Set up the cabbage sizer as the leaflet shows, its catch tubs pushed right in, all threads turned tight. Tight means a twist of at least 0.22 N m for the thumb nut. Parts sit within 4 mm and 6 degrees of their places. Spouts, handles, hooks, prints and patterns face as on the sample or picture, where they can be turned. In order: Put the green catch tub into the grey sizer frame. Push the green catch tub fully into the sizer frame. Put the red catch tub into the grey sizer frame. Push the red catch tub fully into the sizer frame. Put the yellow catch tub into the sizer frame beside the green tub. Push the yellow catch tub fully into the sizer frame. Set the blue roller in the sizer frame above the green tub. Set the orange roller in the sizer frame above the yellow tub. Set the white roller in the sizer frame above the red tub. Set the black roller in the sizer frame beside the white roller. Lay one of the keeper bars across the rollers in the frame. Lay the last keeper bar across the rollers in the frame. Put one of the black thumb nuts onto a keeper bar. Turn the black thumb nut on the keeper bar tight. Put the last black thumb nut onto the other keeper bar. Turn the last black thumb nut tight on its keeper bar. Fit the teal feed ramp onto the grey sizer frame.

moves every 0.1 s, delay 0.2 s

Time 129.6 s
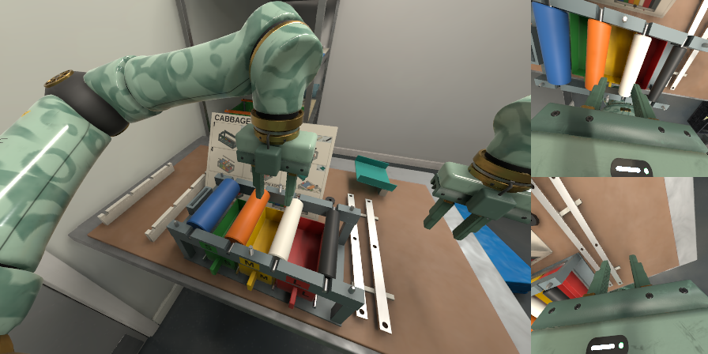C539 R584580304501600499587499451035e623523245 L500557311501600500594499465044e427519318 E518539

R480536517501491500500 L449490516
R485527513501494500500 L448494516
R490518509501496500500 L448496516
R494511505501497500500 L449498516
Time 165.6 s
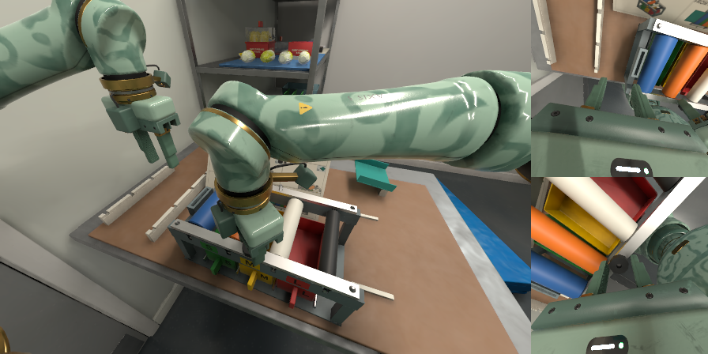C539 R494575291501600500568499427039e565514280 L447552329501600501594500465044e387522296 E518539

R500500500500447500500
R500499500500447500500
R500499499500447500500
R499500499500455500489
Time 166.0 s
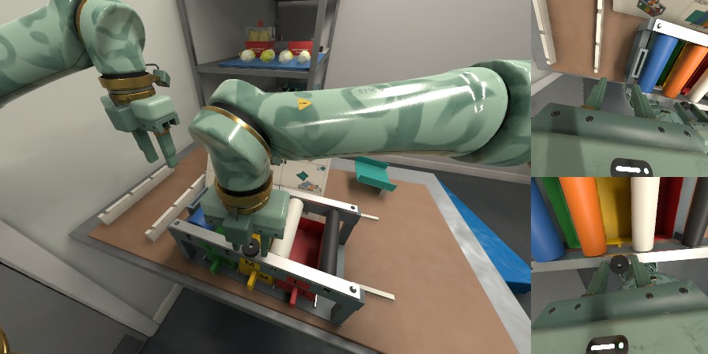C539 R494574291501600500600499497039e565512279 L447552328501600501594500465044e387522296 E518539

R500500500500492500500
R500500500500532500500
R500500500500552500500e500507503
R500500500500556500496
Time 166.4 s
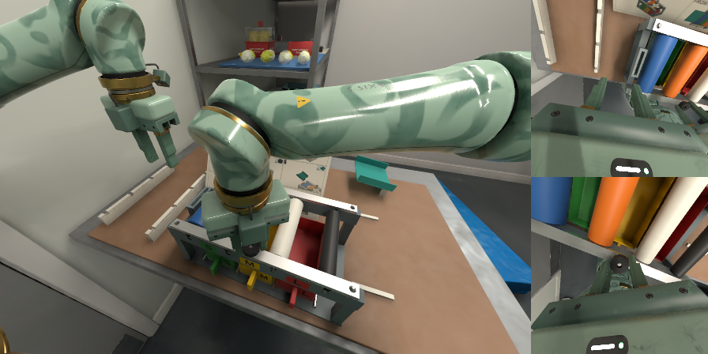C539 R494574291501600500600499502030e565511279 L447552328501600501594500465044e387522296 E518539

R500500500500555500500
R500500500500555500500
R500500500500555500500
R500500500501556500500e501509503
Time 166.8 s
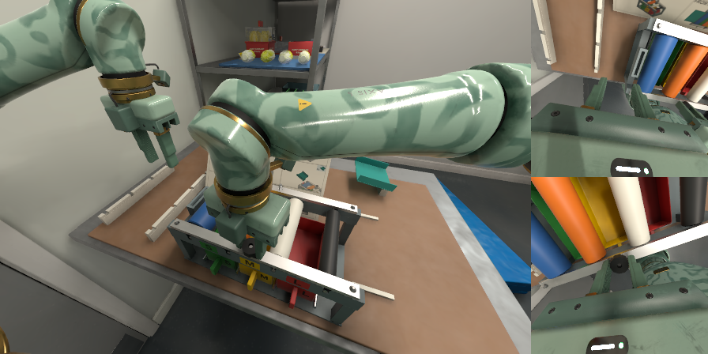C539 R494574291501600500576499435030e565514280 L447552328501600501594500465044e387522296 E518539

R500500499501555500500
R500500499500555500500
R500500499500555500500
R500500499501555500500
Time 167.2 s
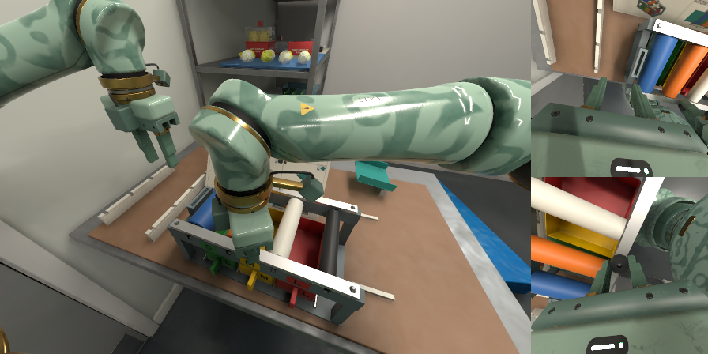C539 R494574291501600500504500400030e566517281 L447552328501600501594500465044e387522296 E518539

R500500499501555499500
R500500499500555499500e499510503
R500500499501555500500
R500500499501555500500
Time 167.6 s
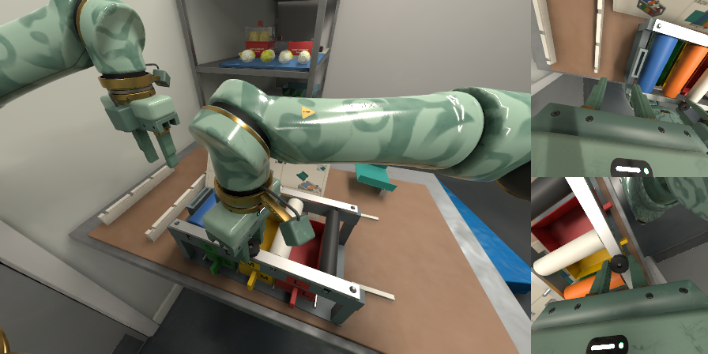C539 R494574291501600499430500429030e566520282 L447552328501600501594500465044e387522296 E518539

R500500499500555499500
R500500499500555499500e498512503
R500500499500555499500
R500500499500555499500
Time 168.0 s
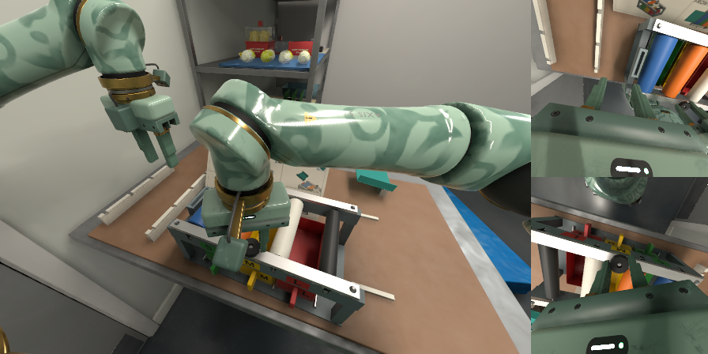C539 R494574291500600500400500503030e566525283 L447552328501600501594500465044e387522296 E518539

R500500499500556499500
R500501500500556499500
R500501500500555499500e496514502
R500501500500555499500
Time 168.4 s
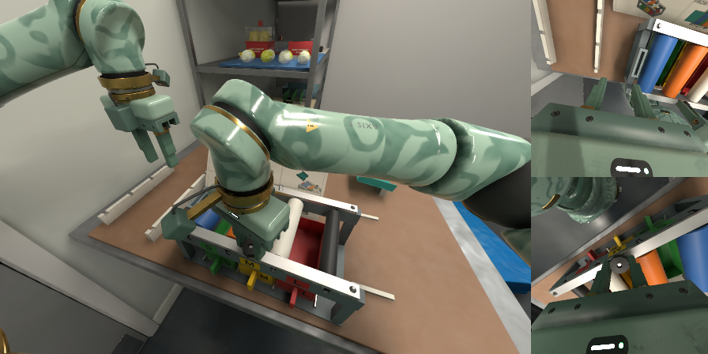C539 R494574291500600500435500576030e565530284 L447551328501600501594500465044e387522296 E518539

R500501500500555499500
R500501500500555499500
R500501500500555500500
R500501500500551500500e495517501
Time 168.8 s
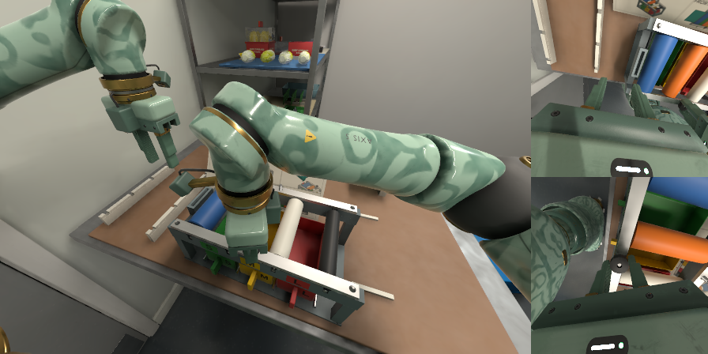C539 R494575291501600500521499598030e564536285 L447552329501600501594500465044e387522296 E518539

R500501500500532500500
R500501500500512500500
hold
hold
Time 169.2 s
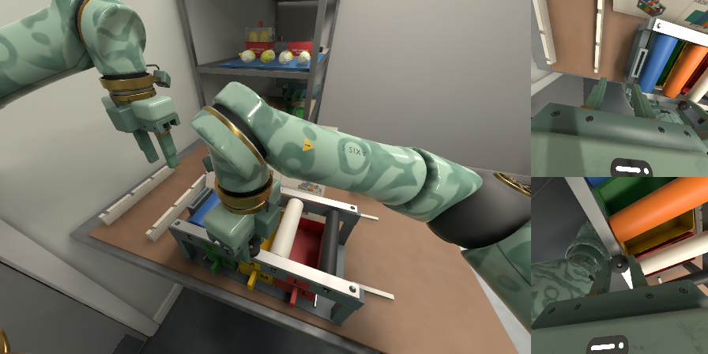C539 R494575291501600500557499582030e563540285 L447552329501600501594500465044e387522296 E518539

R500501500500477500510
R500501500500454500509
R500501500499445500500
R500499500499444500500
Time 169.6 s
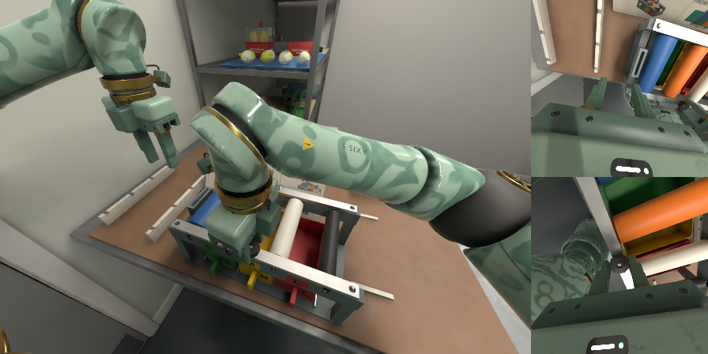C539 R494575291501600500528500596039e563538285 L447552329501600501594500465044e387522296 E518539

R500499499500445500500
R500499499500446501500
R500499499500446500500e501490499
R500499499500445500500
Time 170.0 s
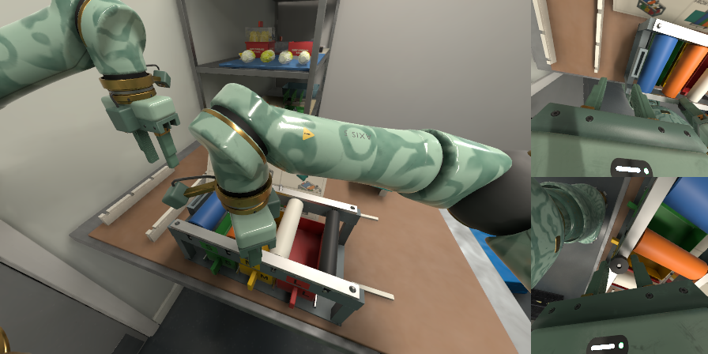C539 R494575291501600500448501586039e565531284 L447552329501600501594500465044e387522296 E518539

R500500499500445500500
R500499500500445500500
R500499499499446500500
R500499500499445500500
